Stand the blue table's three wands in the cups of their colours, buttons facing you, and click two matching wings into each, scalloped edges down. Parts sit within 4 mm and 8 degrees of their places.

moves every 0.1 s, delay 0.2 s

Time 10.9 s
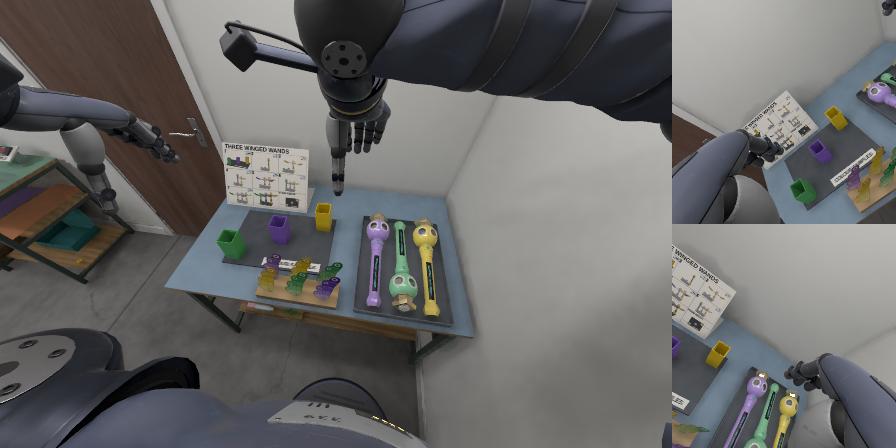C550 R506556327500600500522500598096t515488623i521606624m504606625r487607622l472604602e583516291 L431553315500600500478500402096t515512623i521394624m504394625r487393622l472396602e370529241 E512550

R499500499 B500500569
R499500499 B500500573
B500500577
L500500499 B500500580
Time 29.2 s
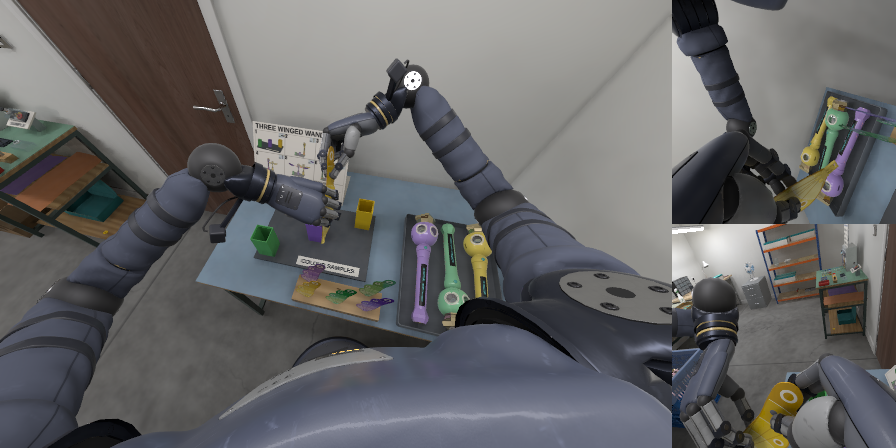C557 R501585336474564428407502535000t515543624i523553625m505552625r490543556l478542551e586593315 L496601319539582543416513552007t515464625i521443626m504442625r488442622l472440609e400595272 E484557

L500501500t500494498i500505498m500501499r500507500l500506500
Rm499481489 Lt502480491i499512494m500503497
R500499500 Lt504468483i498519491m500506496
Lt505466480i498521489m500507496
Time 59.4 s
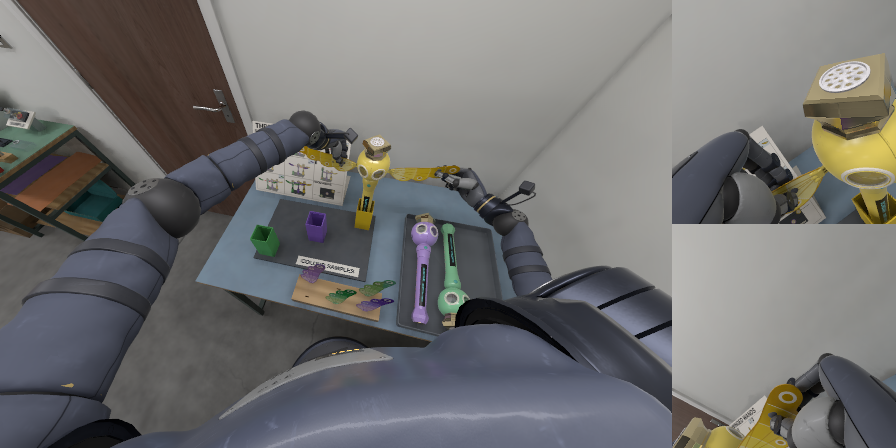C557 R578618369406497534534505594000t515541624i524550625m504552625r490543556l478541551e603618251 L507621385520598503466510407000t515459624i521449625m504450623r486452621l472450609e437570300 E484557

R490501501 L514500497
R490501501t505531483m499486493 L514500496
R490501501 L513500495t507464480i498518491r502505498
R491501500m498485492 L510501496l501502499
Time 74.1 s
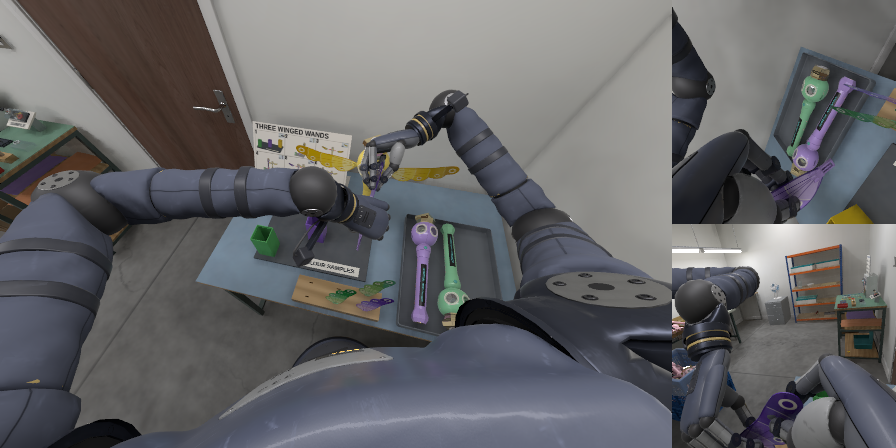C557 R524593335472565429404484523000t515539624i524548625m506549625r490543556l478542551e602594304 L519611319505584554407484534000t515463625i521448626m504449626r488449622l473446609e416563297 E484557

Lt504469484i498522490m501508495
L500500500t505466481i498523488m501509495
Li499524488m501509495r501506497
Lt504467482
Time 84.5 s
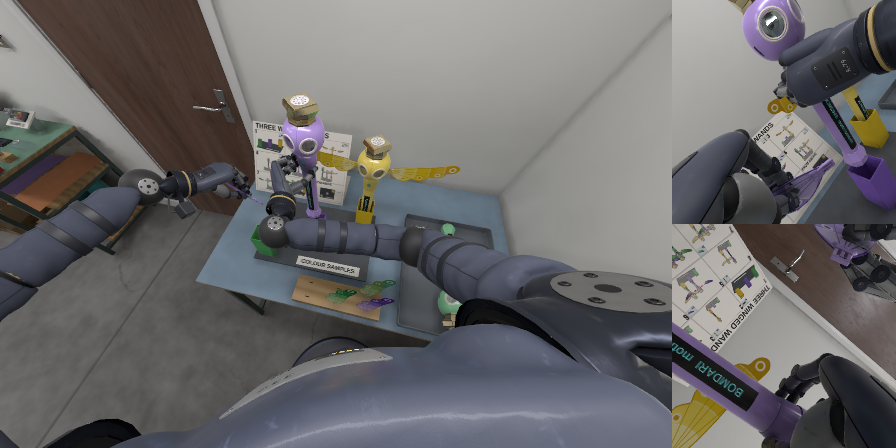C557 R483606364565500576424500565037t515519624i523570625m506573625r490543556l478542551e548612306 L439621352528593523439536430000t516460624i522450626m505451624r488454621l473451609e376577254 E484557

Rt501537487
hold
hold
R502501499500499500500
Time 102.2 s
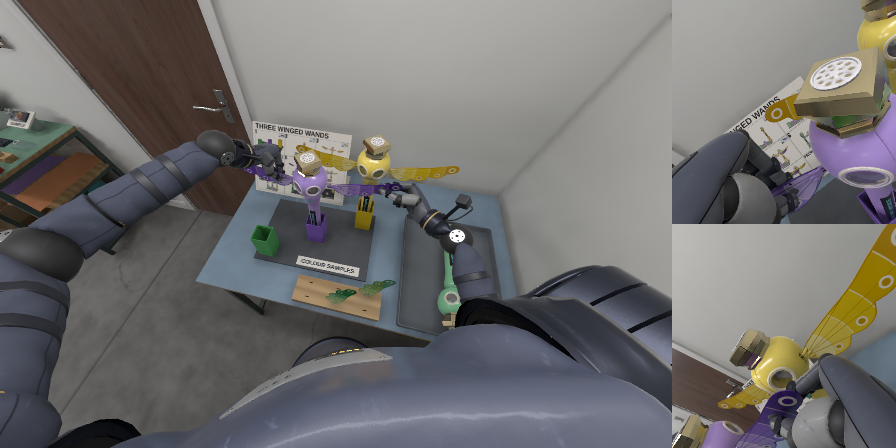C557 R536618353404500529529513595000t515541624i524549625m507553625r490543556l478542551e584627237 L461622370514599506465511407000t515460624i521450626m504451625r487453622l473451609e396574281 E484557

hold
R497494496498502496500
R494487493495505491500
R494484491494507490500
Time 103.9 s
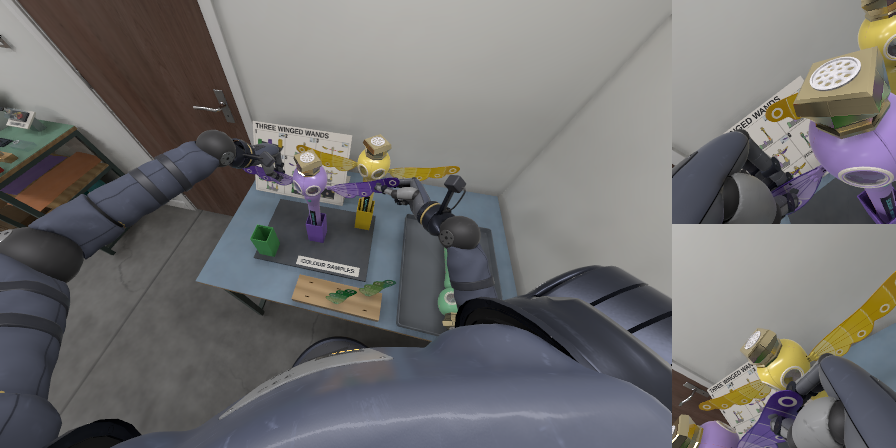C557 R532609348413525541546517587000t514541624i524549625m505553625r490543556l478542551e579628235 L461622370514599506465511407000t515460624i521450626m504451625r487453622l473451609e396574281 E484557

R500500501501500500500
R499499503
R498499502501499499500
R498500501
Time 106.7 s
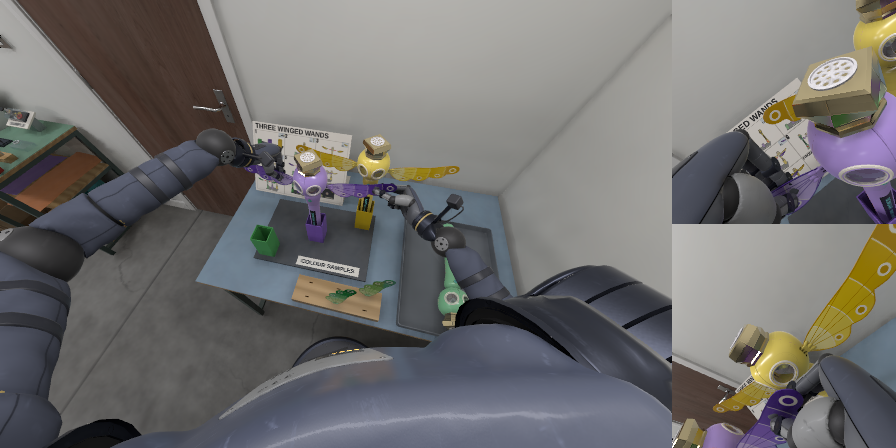C557 R532618353406501535534518592000t514541624i524549625m505553625r490543556l478542551e599620240 L461621370514599506463511408000t515460624i521450626m504451625r487453622l473451609e396574281 E484557

R495500501 L509500498
R492500501 L511500497
R491501501 L513500496
R490501500 L514500496
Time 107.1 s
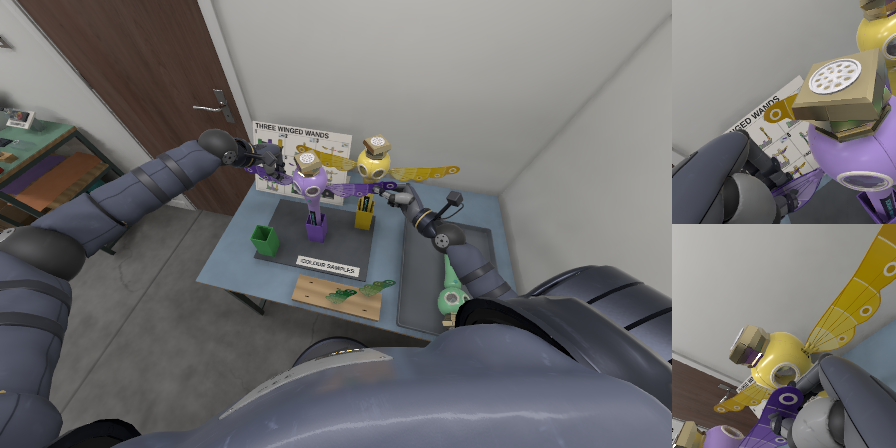C557 R532618354406501534533518592000t514541624i524549625m505553625r490543556l478542551e601619242 L461622370513599506465510407000t514461624i521450625m504451625r487453622l473451609e396574282 E484557

R490501500t506535481i494482491m500484491 L514501496t507465481i498522489m501508495
hold
R494502500 L509501497l501502499
R496502500 L505501498
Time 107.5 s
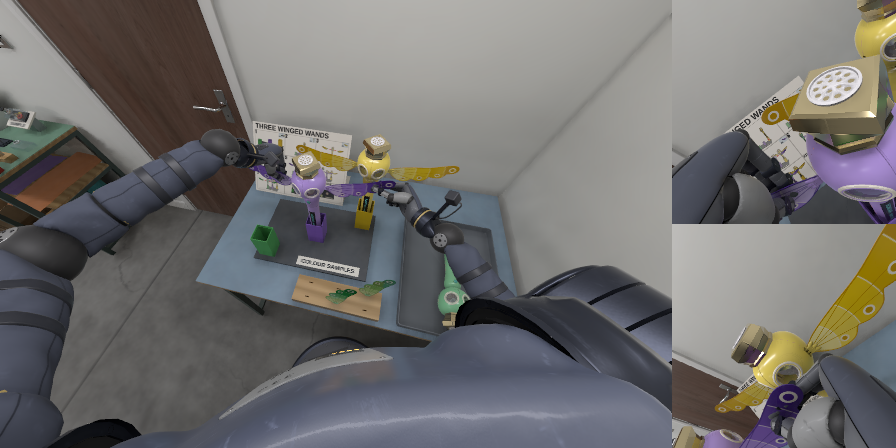C557 R531618355406501534534518592000t514541624i524549625m506553625r490543556l478542551e600620243 L462621370512599506465510407000t510461623i521452625m503451625r487451623l472450610e397574282 E484557

R497502500
L505501499
hold
hold
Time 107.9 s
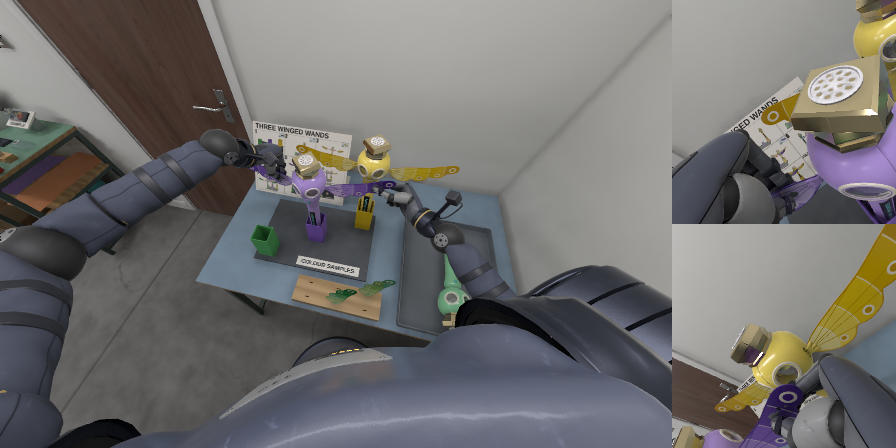C557 R531618354406501534533518593000t514541624i524549625m507553625r490543556l478542551e601619243 L462621370513599506465510407000t511461623i520452625m503451625r487451622l472451609e396574282 E484557

R499501498498504500500 L502501500498494500500
R502501497497508501500 L500501502496490500500
R501501497497506501500 L499501501498492500500
R500500499 Lt507465481l499500500
R501500500500501500500
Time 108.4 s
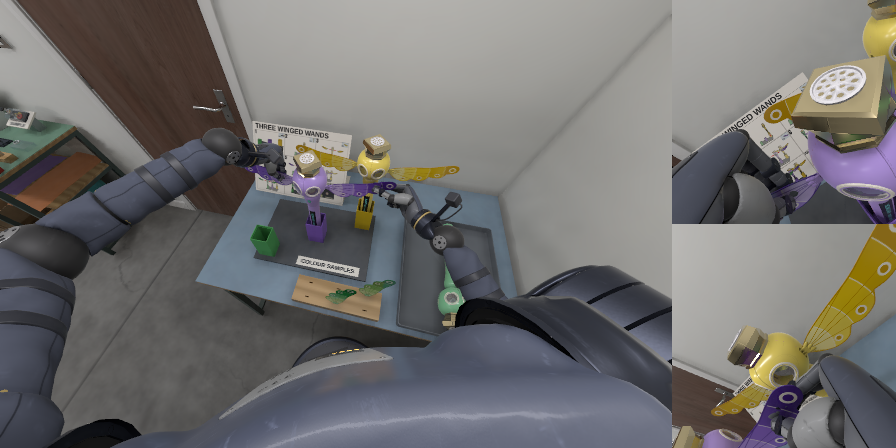C557 R532618354408501538538521590000t514541624i524549625m507553625r490543556l478542551e593623238 L462621370513599504471507404000t512461624i521451625m503451624r487452622l473451609e397574283 E484557

L500500501
R501500500
hold
hold
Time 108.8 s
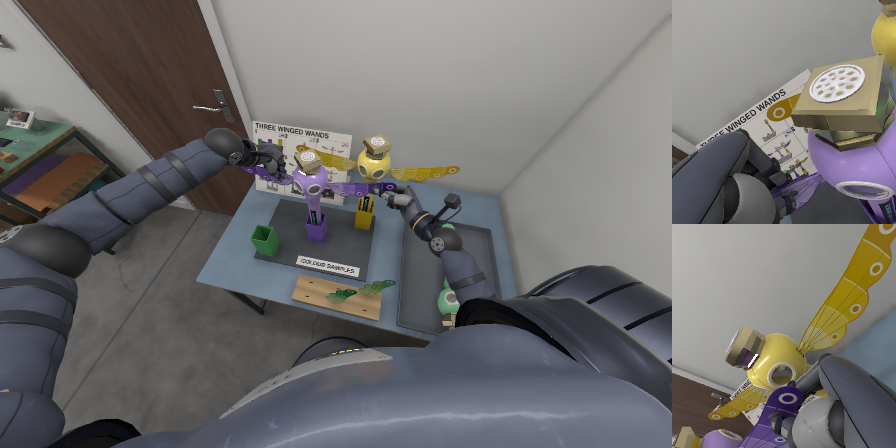C557 R532618354409501540540522589000t514541624i524549625m507553625r490543556l478542551e590624237 L462621370513599504474507404000t512461623i521451625m503451624r487452622l472451609e398574283 E484557

R500500500t503519492i497490496m499491495 L499500499t503481493i499512495m501504498r501502499
Rt501500500i500499500m500499500 L500501499500501500500t499500500i500501500m500501500r500501500
R500501500t500499500i500501500m500501500 Lt500501500i500499500m500499500r500498500l500498500
Rt500498500i500504501m500503500 Lt500502499i500497500m500497499r500497500l500497500
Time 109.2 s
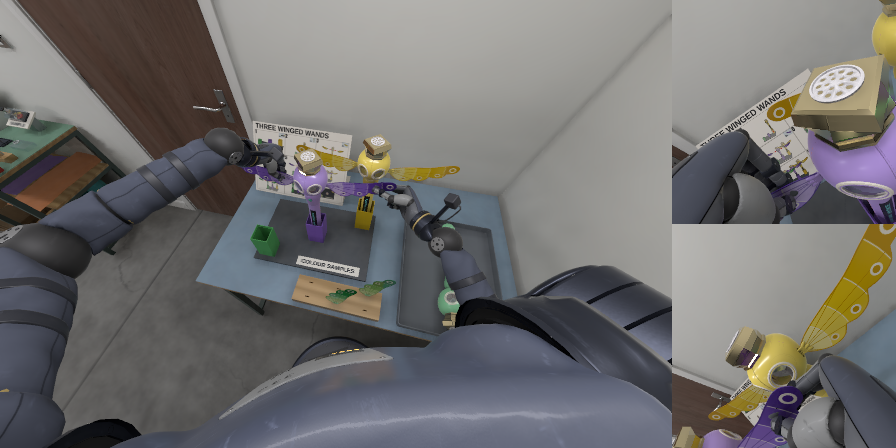C557 R532618354409501540540522589000t514541624i524550626m507553625r490543556l478542551e590624237 L462621370512599504474507404000t512461624i521451625m503451625r487452622l472451609e398574283 E484557

Rt500498499i500505500m500504499 Lt501502499i500496500m500496499r500495500l500495500
Rt500493500i500512500m500508500r500499502l500499501 L500500500t501506500i500487500m499490500r500488500l499489500
R503500500t501483500i500524498m500515500r500498504l501497503 L500496500t503516500i500478499m500487500r500483501l500482500
R508499498t501477500i500524498m500521500r500499503l500499504 L500491500t503514500i500480499m501484501r500482500l500485500
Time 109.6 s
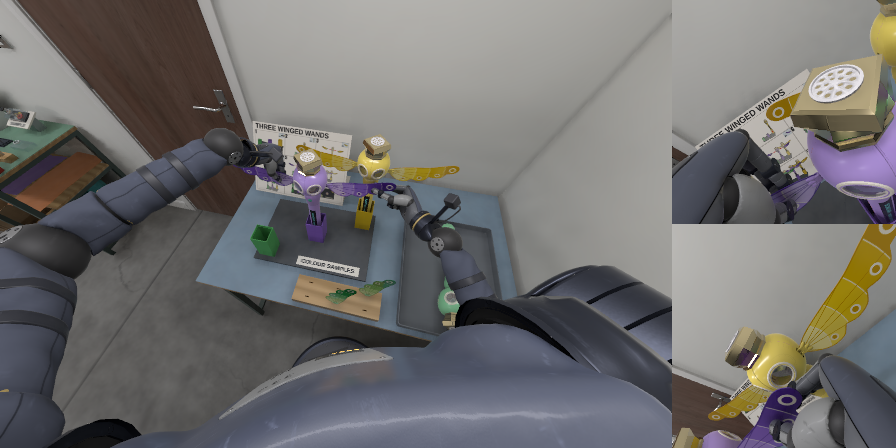C557 R532618354409501540540522589001t514537624i524551626m507556625r490543556l478542551e590624237 L462622370512599504474507404001t511465623i520450625m503448624r487449622l472448609e398574283 E484557

R516499496t501475500i500524499m500524500r500499506l500499503 L499483500t502506500i500489499r500489499l500490500
R523500495t500476500i500523500m500524500l500501504 L496476498500500499500t501500501i501497501l500494500e494486500
R529502493500500499500t500485500r500499505l501499504 L489471494499501496500
R533505492498501498500t500493500i500509500r500500502l501499504 L481469489498501494500i500501500
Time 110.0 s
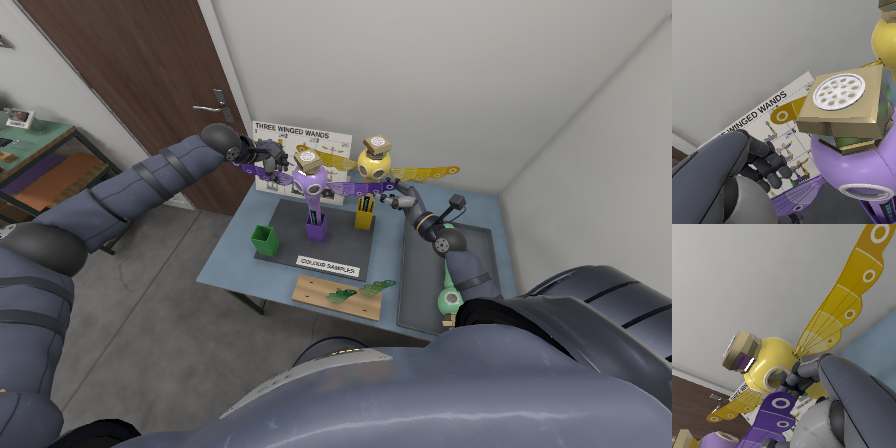C557 R534618353409501541540522589042t515518624i524575625m507575625r490541560l478540554e594622236 L462619370512599504474507404033t514479624i520429625m503433625r487431622l472431609e397573283 E484557

R534513489495503494500r500500502 L467473482498501493500t500499500
R532521487492506491500 L456479477498502492500
R530528485488509487500 L447488475498502494500r501501500
R530533484484511484500 L442495476e471496461
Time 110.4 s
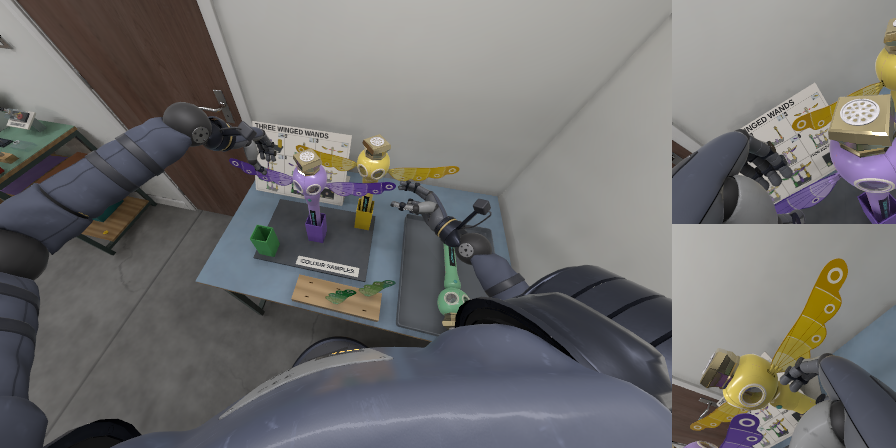C557 R549622349410507542543523587080t515499624i524595625m507595625r490540566l479539559e608611232 L453606365520598502473507404033t515478625i521429625m504430625r487428621l472427609e388568277 E484557

R530535484482513483500 L440504479500501499500e475497462
R530534485481514483500 L441510485502502500500e481502465
R528532486481515483500 L442517492504502501500e487506471
R526531487481515483500e479510499 L444523498505502501500e492509478
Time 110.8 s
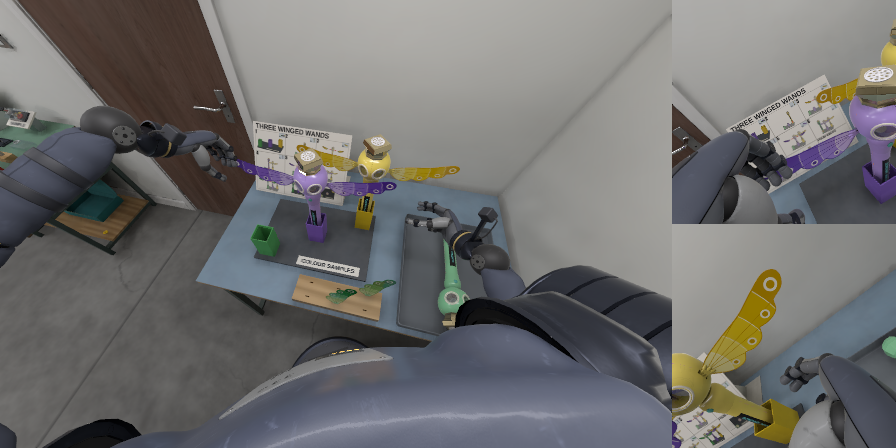C557 R564636343422536551561529574081t515499625i524595625m507595625r490540566l479539560e595616221 L430603356525597501471508404033t515477624i521429625m504430625r488429621l472426609e376566261 E484557

R525530487482515483500e489507504 L451527503506501501500e497512486
R524528487482515482500e496506509 L461527505506501500500e500513492
R522528487481515483500e498507514 L474521505505501500500
R522528488481515484500e493510518 L486514504503500501500
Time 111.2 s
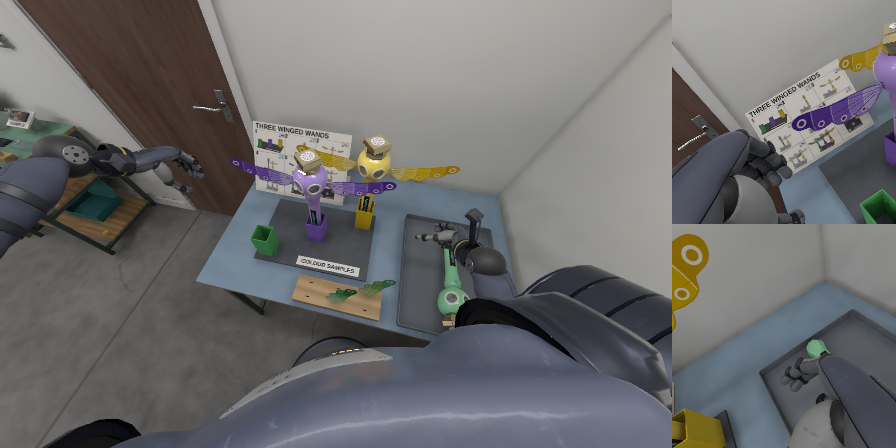C557 R576651337446567551582529549081t515499625i524595625m507595625r490540566l479539560e585620219 L406612354524597507469515406033t515477624i521429625m504430625r488429621l472426609e372570250 E484557

R521527489481515484500e487513522 L495506503502500501500
R518526489481515484500e488513525
R516524489481516484500e494511529 L499500500
R516521489481516484500e494510531
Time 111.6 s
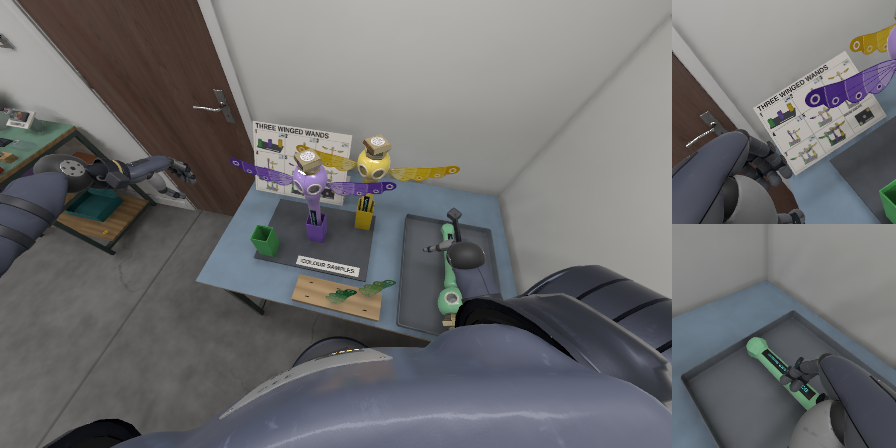C557 R586662331472587540595519525081t515499625i524595625m507595625r490540566l479539560e582624226 L398618356524596512468520407033t515477624i521429625m504430625r488429621l472426609e373574250 E484557

R516518489481516484500e491509532
R514515488481515484500
R511511489483514486500
R508508491486512488500
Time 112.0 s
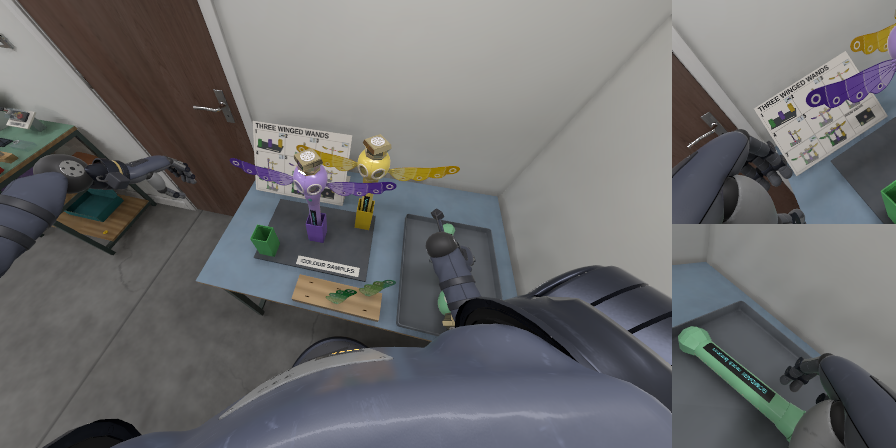C557 R596674324504599513600496496081t515499625i524595625m507595625r490540566l479539560e579628238 L398618356524596513468520407033t515477624i521429625m504430625r488429621l472426609e373574249 E484557

R505505493490509491500
R503503496494505495500
R501501498497502498500
R500500499499501499500
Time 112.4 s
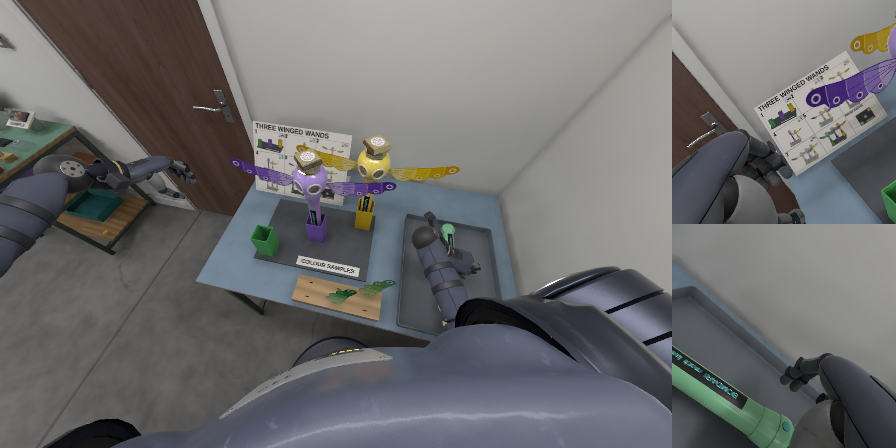C557 R600677318522597490595476482081t515499625i524595625m507595625r490540566l479539560e575631248 L398619356524596513468520407033t515477624i521429625m504430625r488429621l472426609e373574249 E484557

hold
R500500500
R501501500t500503500i500494500m500495500
R502504499500500501500t500504500
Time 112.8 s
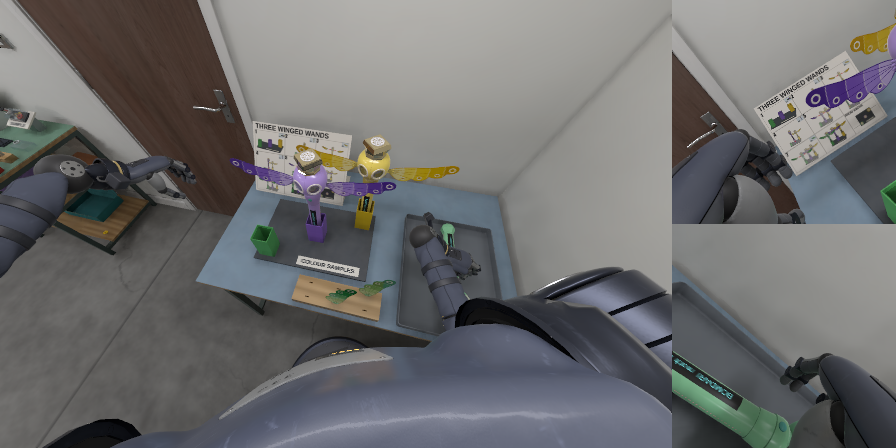C557 R601678318524596487594474480081t515499625i524595625m507595625r490540566l479539560e575631249 L398619356524596513468520407033t515477624i521429625m504430625r488429621l472426609e373574249 E484557

R503508497501500501500t500504500i500494500m500495500
R504515496501500501500t500504500i500494500m500495500
R505520496501500502500t500504500i500494500m500495500
R506521497t500504500i500494500m500495500
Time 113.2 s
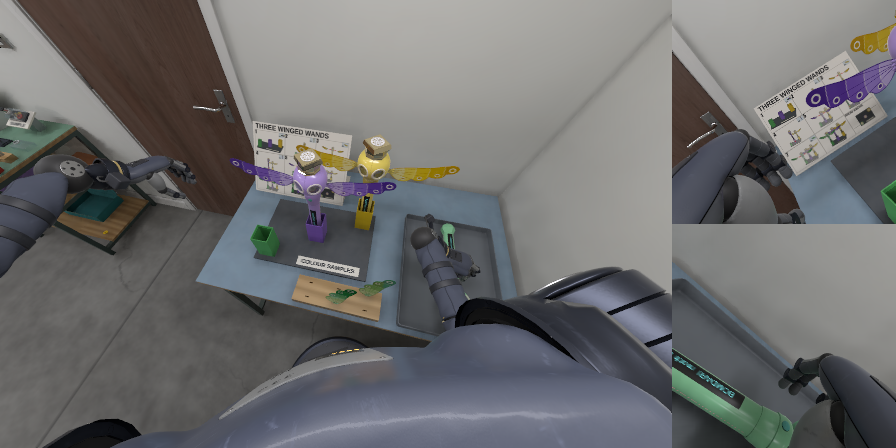C557 R602680317523596488595475480070t515503625i524588625m507589625r490540566l479539560e575631248 L398619356524596513468520407033t515477624i521429625m504430625r488429621l472426609e373574249 E484557

R505520497t500504500i500494500m500495500
R503515498t500504500i500495500m500495500
R502510499t500504500i500495500m500495500
Rt500504500i500495500m500495500
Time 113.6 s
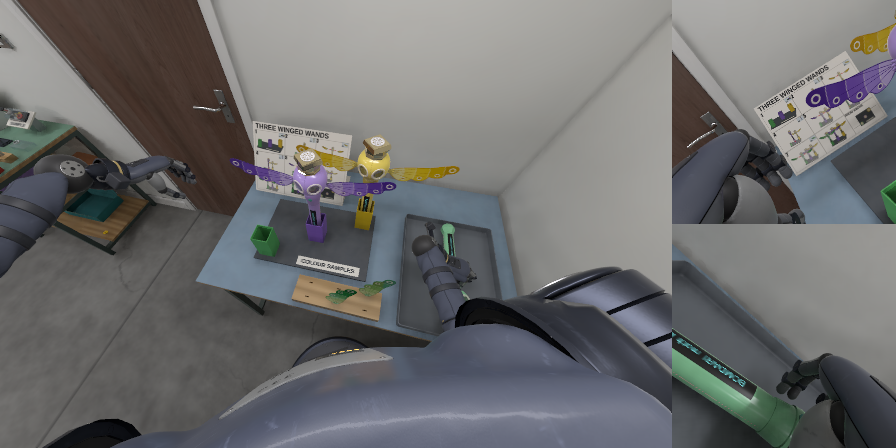C557 R604689316522597488595476480060t515507625i524581625m507583625r490540566l479539560e574631248 L398619356524596513468520407033t515477624i521429625m504430625r488429621l472426609e373574249 E484557

Rt500504500i500496500m500495500
Rt500504500i500496500m500495500
Rt500505500i500496500m500495500
Rt500505500i500496500m500495500
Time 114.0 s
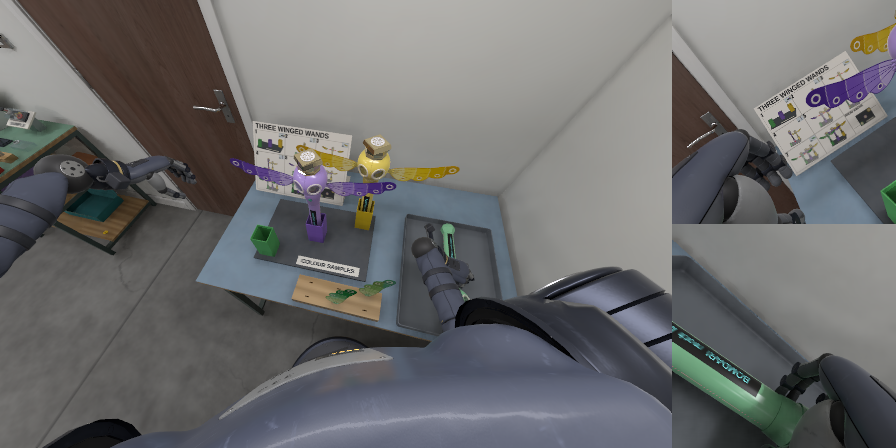C557 R604691316522597488595476480047t515513625i524574625m507576625r490540566l479539560e574631248 L398619356524596513468520407033t515477624i521429625m504430625r488429621l472426609e373574249 E484557

Rt500501500i500496500m500495500
Rt500499500i500496500m499500500
Ri500496500m500501500
Rt501516498i499496499m500494498r500500499l500500499
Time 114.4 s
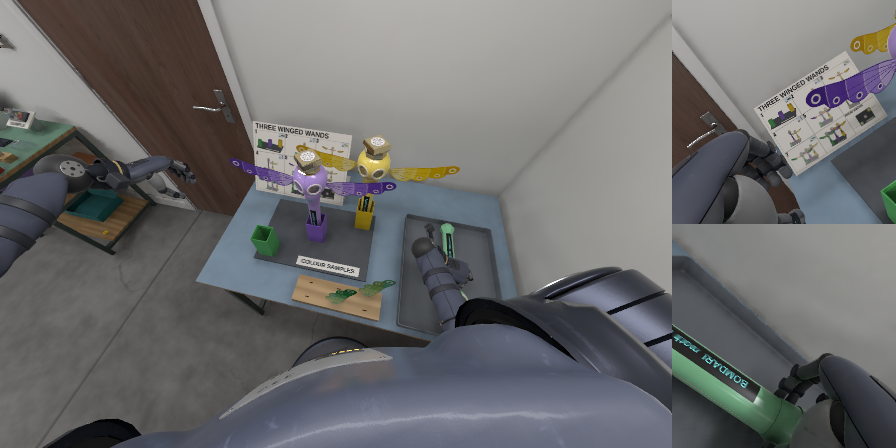C557 R604691315522597488595476480041t515515625i524570625m507572625r490540566l479539560e574631248 L398619356524596513468520407033t515477624i521429625m504430625r488429621l472426609e373574249 E484557

Rt502531493i498490497m500486496r500500497l500500497
Rt503541486i498483494m499482493l501500497
Rt503538487m499482493r500500497
Rt503538487i498480494m499480492r500500497l501501497
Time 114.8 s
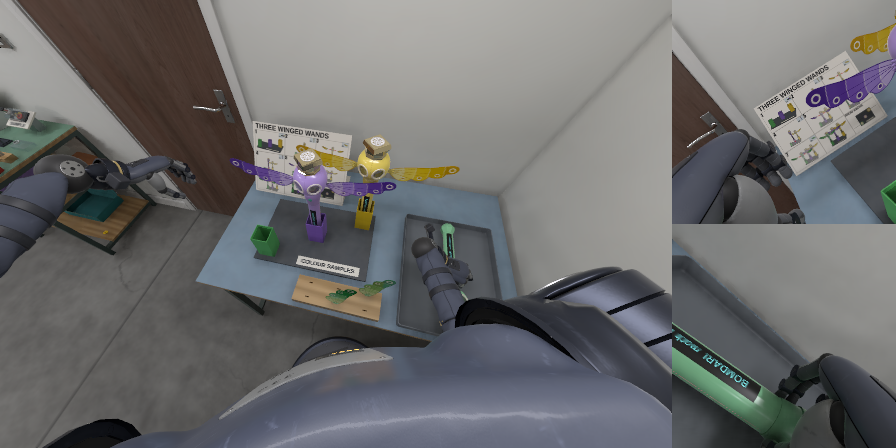C557 R604691315522597488595476480037t515518624i523569625m507571625r490540564l479539558e574631248 L398619356524596513468520407033t515477624i521429625m504430625r488429621l472426609e373574249 E484557

hold
Ri497481494r500500497l500500498
Rr500500497l500500498
hold
